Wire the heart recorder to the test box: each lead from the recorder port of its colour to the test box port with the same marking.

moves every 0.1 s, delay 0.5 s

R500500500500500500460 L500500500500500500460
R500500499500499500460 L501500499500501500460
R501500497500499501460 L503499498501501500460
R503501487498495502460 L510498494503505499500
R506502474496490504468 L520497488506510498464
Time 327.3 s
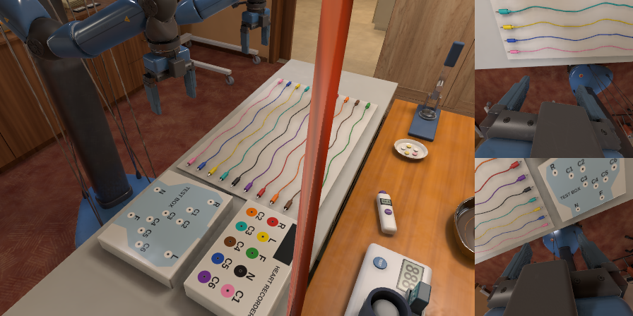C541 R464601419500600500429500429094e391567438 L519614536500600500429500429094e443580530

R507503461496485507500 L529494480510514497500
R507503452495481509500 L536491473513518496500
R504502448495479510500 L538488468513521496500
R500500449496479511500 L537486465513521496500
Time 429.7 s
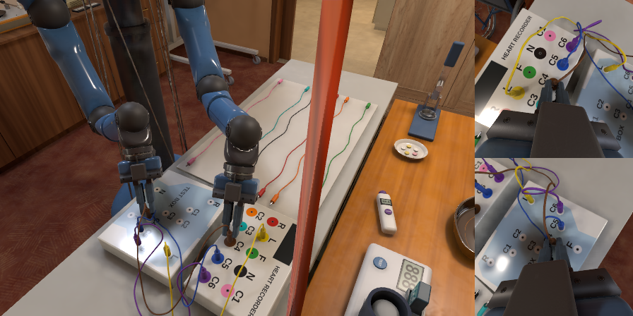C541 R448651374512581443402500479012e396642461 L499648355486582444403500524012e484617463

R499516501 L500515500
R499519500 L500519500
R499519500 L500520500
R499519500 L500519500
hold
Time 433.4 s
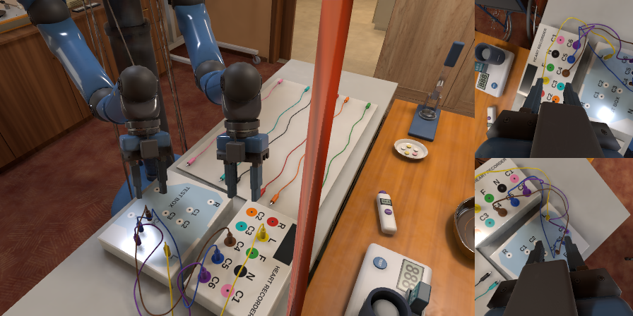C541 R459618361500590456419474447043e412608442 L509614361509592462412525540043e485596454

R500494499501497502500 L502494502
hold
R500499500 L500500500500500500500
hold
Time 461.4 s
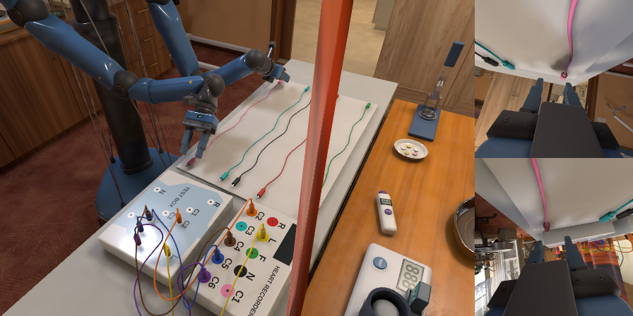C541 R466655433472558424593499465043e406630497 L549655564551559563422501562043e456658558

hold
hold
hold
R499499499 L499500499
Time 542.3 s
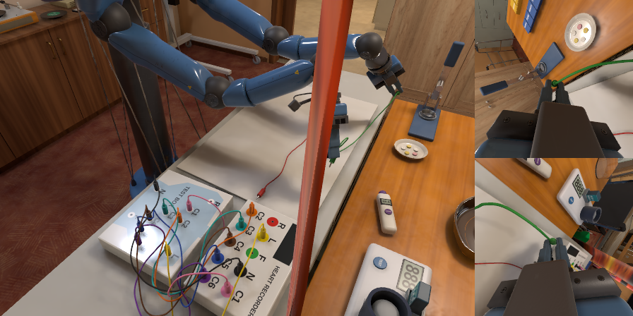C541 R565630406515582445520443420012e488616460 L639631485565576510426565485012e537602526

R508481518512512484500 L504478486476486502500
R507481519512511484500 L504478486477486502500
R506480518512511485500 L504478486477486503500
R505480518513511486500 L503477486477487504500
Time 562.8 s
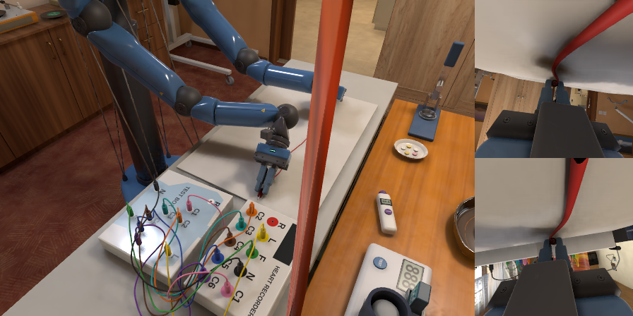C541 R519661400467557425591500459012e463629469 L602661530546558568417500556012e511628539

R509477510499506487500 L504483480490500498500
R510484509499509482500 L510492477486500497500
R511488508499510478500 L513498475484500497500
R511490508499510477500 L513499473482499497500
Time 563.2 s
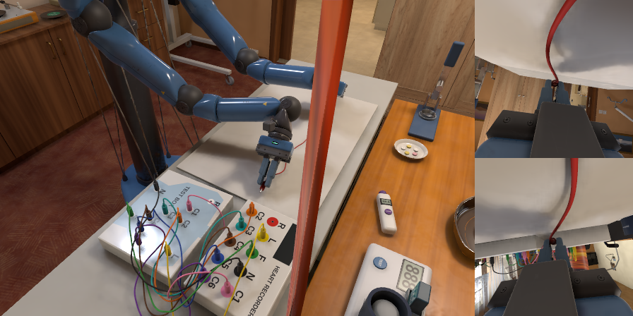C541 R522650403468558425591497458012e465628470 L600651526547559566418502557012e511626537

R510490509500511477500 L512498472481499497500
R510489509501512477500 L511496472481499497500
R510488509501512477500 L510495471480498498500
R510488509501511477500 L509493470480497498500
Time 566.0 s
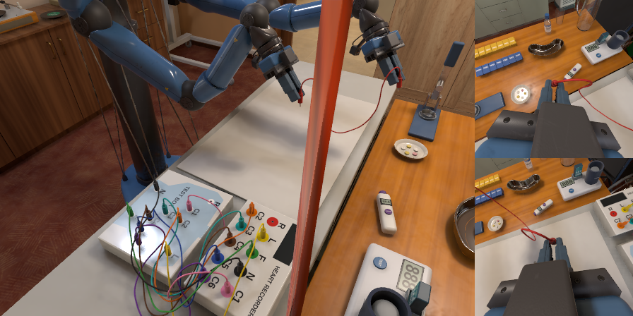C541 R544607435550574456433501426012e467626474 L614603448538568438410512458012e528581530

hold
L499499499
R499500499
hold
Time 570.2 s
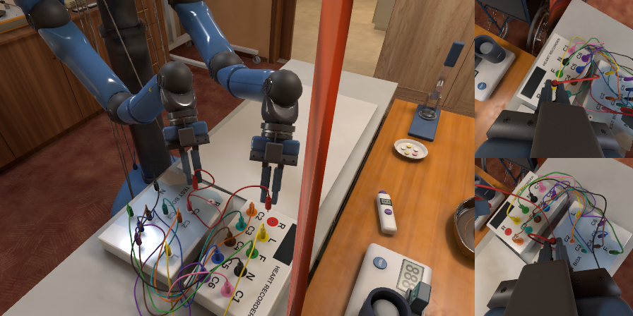C541 R482627381515582444404500474012e421624453 L522625363488581443402500522012e497603465

R500510500 L500510500
R500504500 L500504500
hold
hold
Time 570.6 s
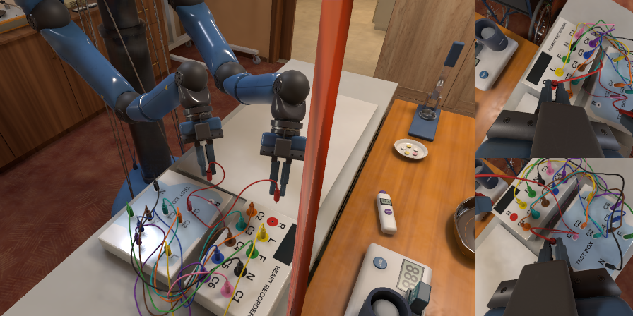C541 R486633388515582444404500474012e421628458 L525631369487582444402500522012e498611469

hold
hold
hold
hold
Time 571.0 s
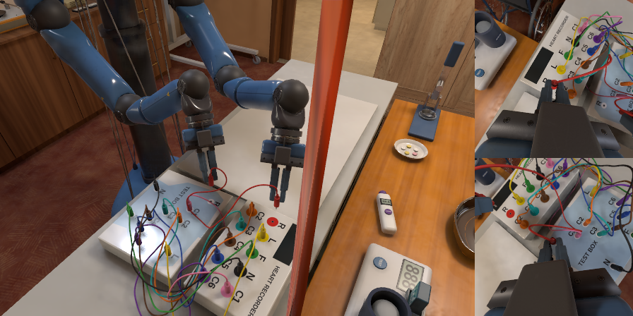C541 R486637388515582444404500473012e420630459 L526635370487582444402500522012e498612470

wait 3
R499502500 L499502500
R498506500 L498505500
R497511500 L496511499
R497515500 L496515499
R498518500500499500500 L498518499
R499519500 L499517500
R500515500 L500514501
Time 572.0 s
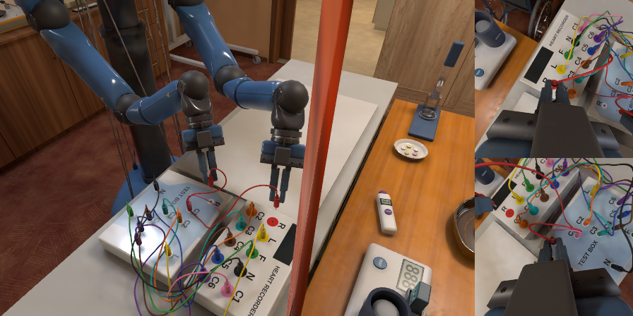C541 R486639388515582445404500473012e420630459 L525636369487582444402500522012e498613470

R500511501 L500511501
R500509501 L500509500
R500507500 L500508500
R500507501 L500506500
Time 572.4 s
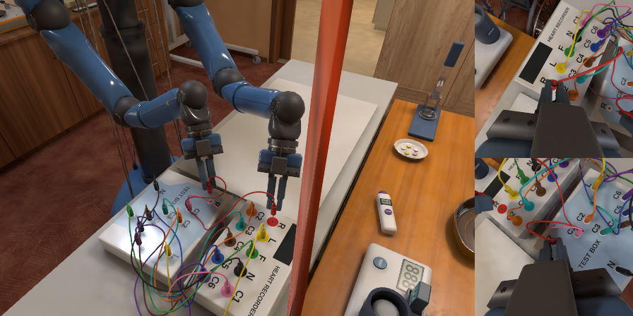C541 R485647388515582445404500473012e417634461 L524644369487582444402500522012e496616471

R500506501 L500507500
hold
hold
R500503501502500500500
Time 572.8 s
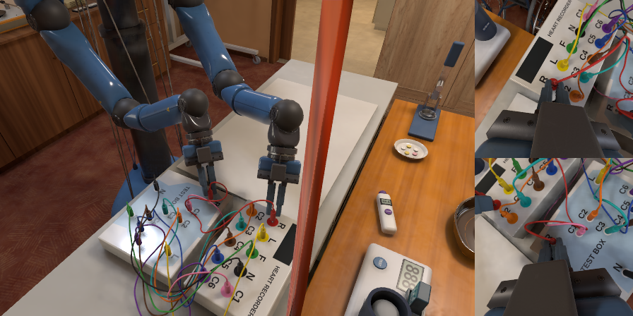C541 R485650388516581444404500473012e416635461 L524647369488581443402500522012e496617472

R500503501
hold
R500504501 L500504500
R500507501 L500508500
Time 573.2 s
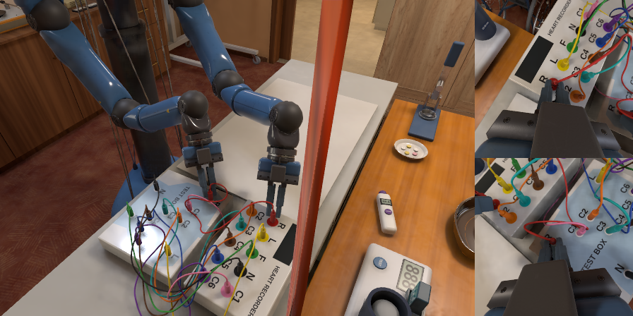C541 R485651388516581444404500473012e415636462 L524648369487581443402500522012e496617472

R500512501 L500512500
R500515501 L500516500
R500518501 L500520500
R500520501 L500522500
R500521501 L500520500
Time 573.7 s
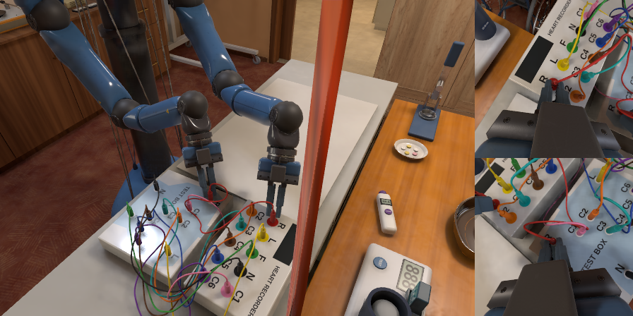C541 R485651388516581444404501473012e415636462 L524648369487581443402500522012e496617472

R500520501
R500519501 L500519500
R500515501 L500515500
R500510500 L500510500
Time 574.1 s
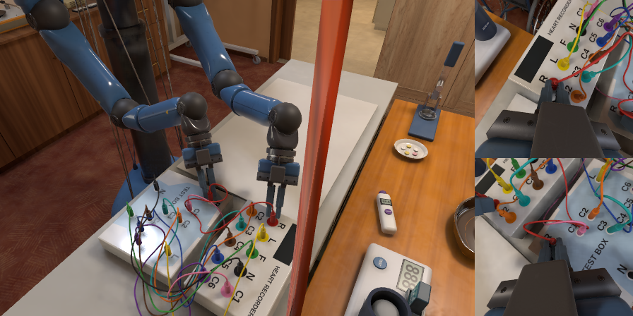C541 R485652388518579442404501473012e414637463 L524649369488580441402501522012e496618473

R500506500 L500506500
R500502501 L500502500
R500500501 L500500500
R500498501 L500498500
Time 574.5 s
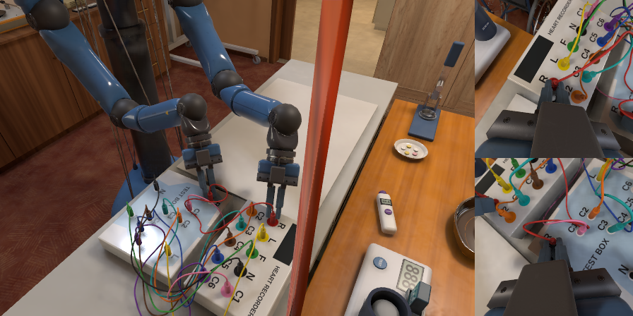C541 R485652388517579442404501473012e414637463 L524650369488580441402501522012e496619473

L500498501501500500500
hold
hold
R500498501500500500510
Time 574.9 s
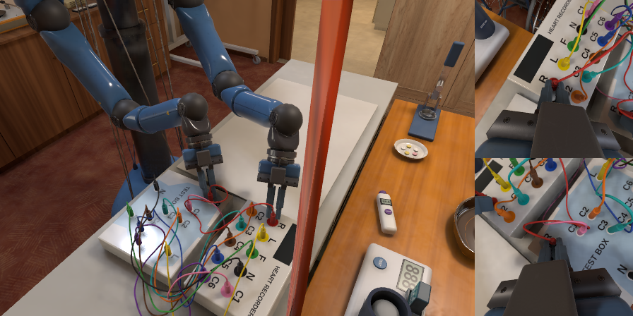C541 R485652388516581444404500473012e415636462 L524649369487581443402500522012e496618472

R500498501500500500506
hold
hold
R499499501
R499497501
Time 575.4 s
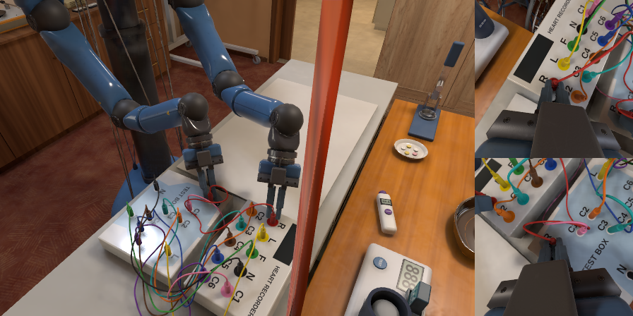C541 R485652388516582445404500473012e415636462 L524649369487582444403500522012e496617472

R500497501500500500483
hold
hold
hold
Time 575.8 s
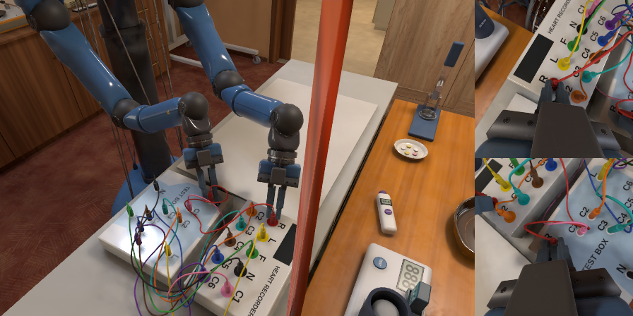C541 R485652388516582445404500473018e415636462 L524649369487582444403500522012e496617472

R500501500
R500505500
R500510500
R500514501
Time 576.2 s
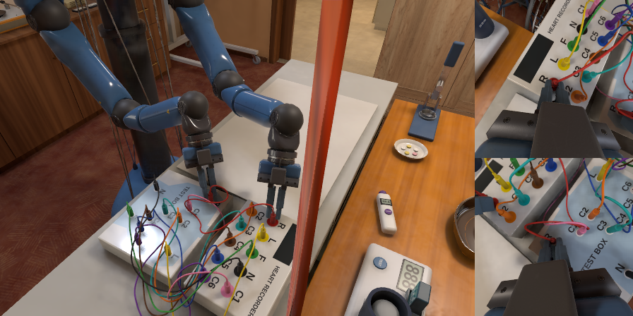C541 R485651388516582445404500473012e416635461 L524649369487582444402500522012e496617472

R500517501
R500518501
hold
R499518501 L500498500
R500515501
R500510501
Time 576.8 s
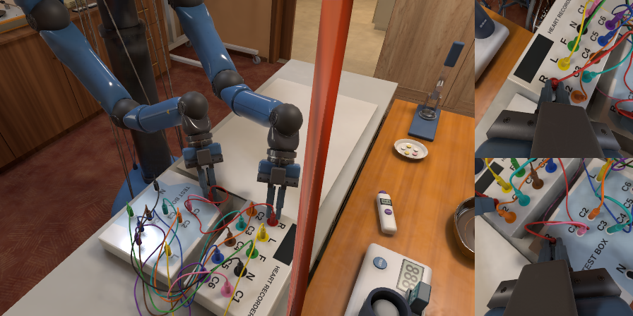C541 R485652388516580443404501473012e415636462 L524649369488582444402500522012e496617472

R500505501
R500502501
R500498501
R500496501
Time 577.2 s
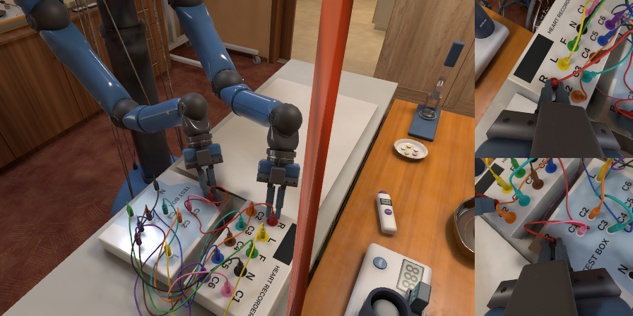C541 R485652388517580442404501473012e415637462 L524649369488582444402500522012e496617472

R500494501
hold
hold
hold
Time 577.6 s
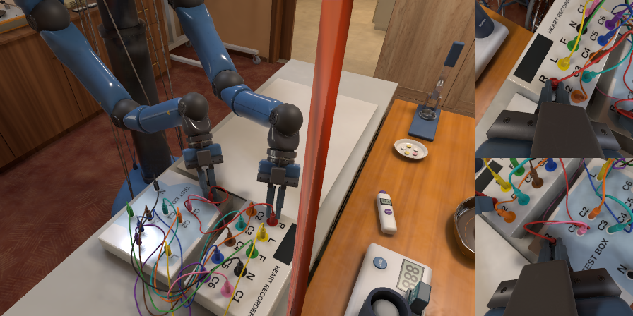C541 R485652388515582445404500473012e415636462 L524649369487582445403499522012e496617472

hold
L499498501500500500500
hold
hold
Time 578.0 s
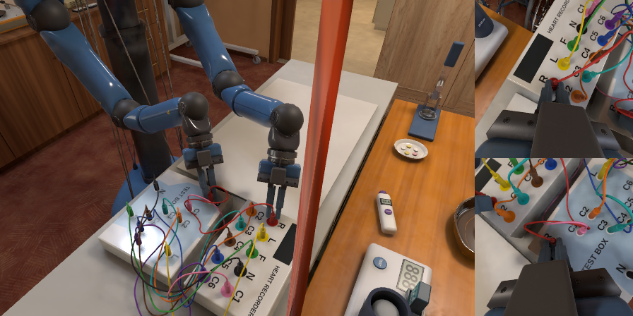C541 R485652388515583446404500473012e416635461 L524649369487582445403499522012e496617472

hold
R500496502499500499510 L500499501499500500510
hold
hold
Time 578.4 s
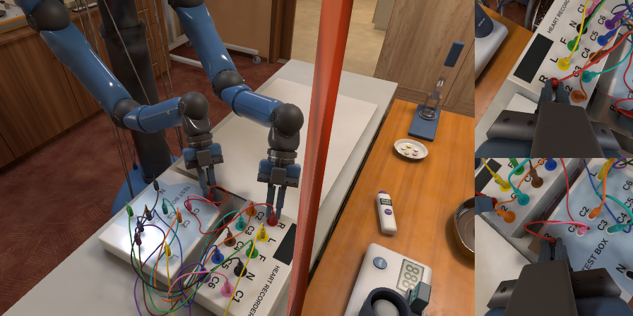C541 R485651388515583446404500473012e416635461 L524649369487583445403499522012e496617472

hold
L500500501
R499499500 L500498501
R498493503 L501492503
R497482508 L502482507
R497471512499500500521 L502471511499500499521
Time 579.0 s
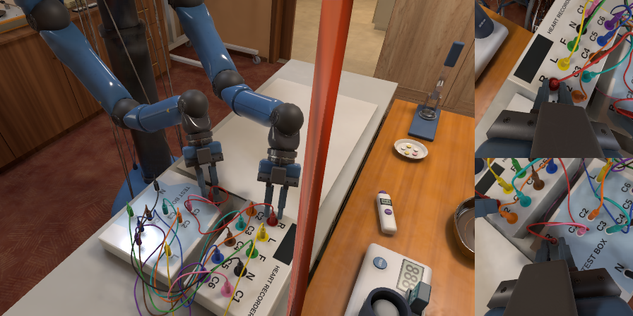C541 R485650388516582445404501473022e416635461 L524649369487582444403499522022e496617472

R498461512497499499500 L503462512497499498500
R499454510495497497500 L503455510495498496500
R500447505490495494500 L502449505490496493500
R501444501487494492500 L500448501487495492500
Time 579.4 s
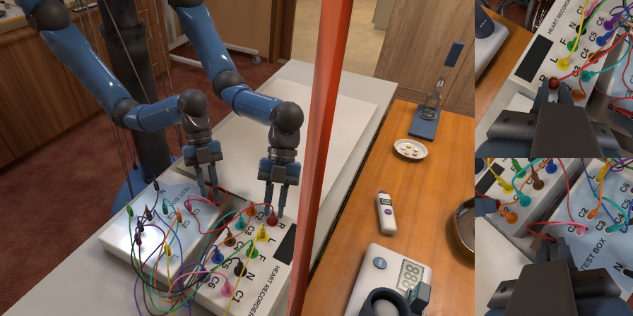C541 R484648389516582445404501473022e416635462 L524647370487582444403499522022e497617472

R500448501487494492500 L498452501488495493500
R499459501489496494500 L498462501490496494500
R499476500493498496500 L500478501493498496500
R500490500 L501490501
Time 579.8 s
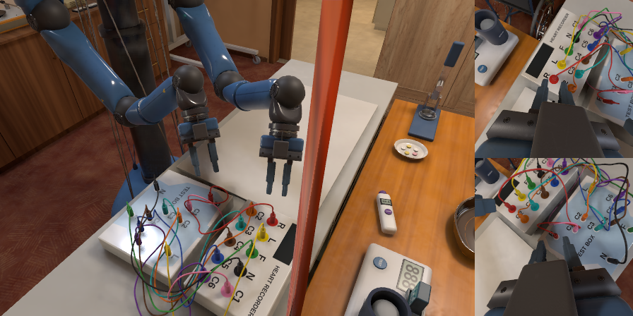C541 R484627393523576439405503468043e419633462 L526626375494577437402508518043e497619474

hold
R500499500
hold
hold
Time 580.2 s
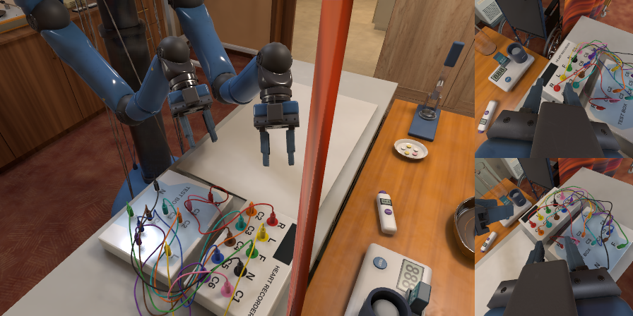C541 R484609394534563430408506462043e419632463 L525610375505567426402519511043e495621474

R500500500
R500500500500499500500
R500500500
hold
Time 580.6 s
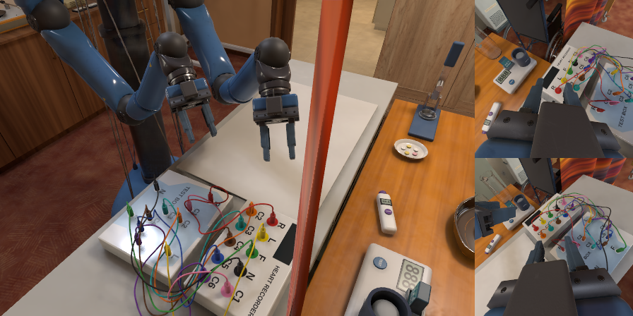C541 R484608394534562429408506462043e420632463 L526609375505566425402519511043e495621474

hold
hold
hold
hold
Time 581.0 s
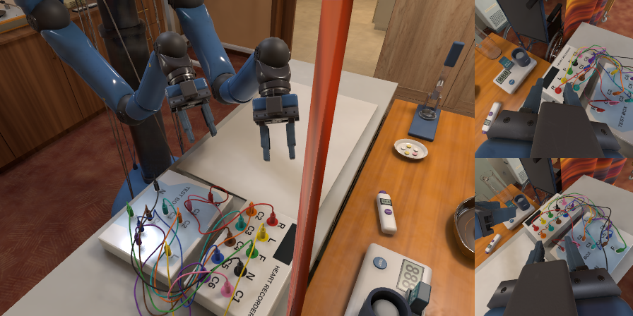C541 R484608394534562430408506461043e419632462 L526609375505566425402519511043e495621474

hold
hold
hold
hold
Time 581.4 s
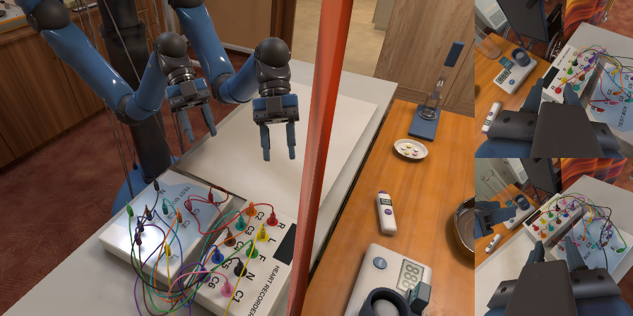C541 R484608394534562430408506461043e419632462 L526609375505566425402519511043e495621474

hold
hold
hold
hold
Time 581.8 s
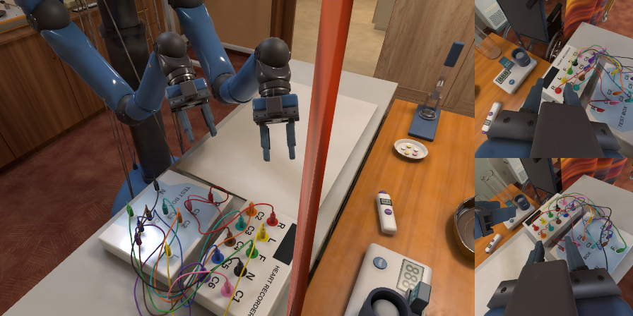C541 R484608394534562430408506461043e419632462 L526609375505566425402519511043e495621474

done
